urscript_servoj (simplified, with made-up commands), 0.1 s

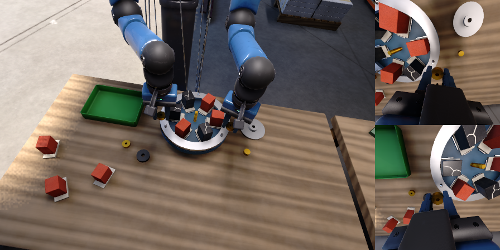R joints -22 9 99 0 -107 -156, 459 -65 153, 0 0 -100, 5 100 0, 29. L joints -7 11 95 0 -107 156, 500 163 153, 0 0 -100, 52 86 0, 29. Torso joints 825. Base. Camera 838 -37 673, -54 9 -83, 4 100 8
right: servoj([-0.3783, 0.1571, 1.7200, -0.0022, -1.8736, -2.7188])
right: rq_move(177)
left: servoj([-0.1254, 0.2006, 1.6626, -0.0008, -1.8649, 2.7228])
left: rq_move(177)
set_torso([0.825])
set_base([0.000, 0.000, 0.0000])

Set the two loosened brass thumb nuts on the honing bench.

right: servoj([-0.2906, 0.1246, 1.7271, 0.0018, -1.8522, -2.4122])
right: rq_move(208)
left: servoj([-0.0353, 0.2177, 1.6004, -0.0014, -1.8197, 2.3803])
left: rq_move(208)
set_base([0.000, 0.000, -0.0002])
